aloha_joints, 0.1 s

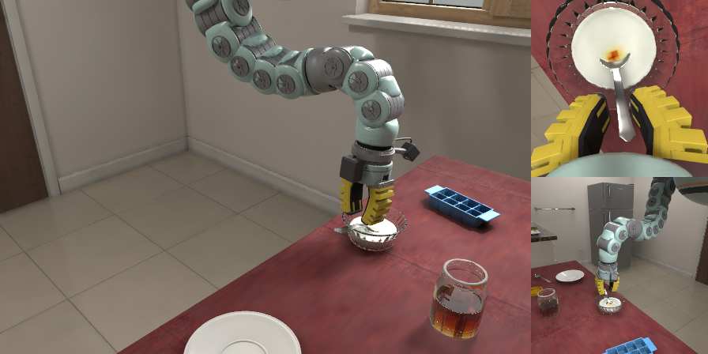R joints -97 8 -6 21 -17 -36 -74, 189 353 73, 11 -1 -99, 15 99 1, 21. Torso joints 685. Camera 791 715 482, -63 -63 -45, -70 71 -1
[-1.701, 0.141, -0.099, 0.361, -0.303, -0.631, -1.295, 0.24, 0.685]

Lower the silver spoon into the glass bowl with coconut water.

[-1.696, 0.137, -0.097, 0.398, -0.290, -0.673, -1.336, 0.69, 0.685]
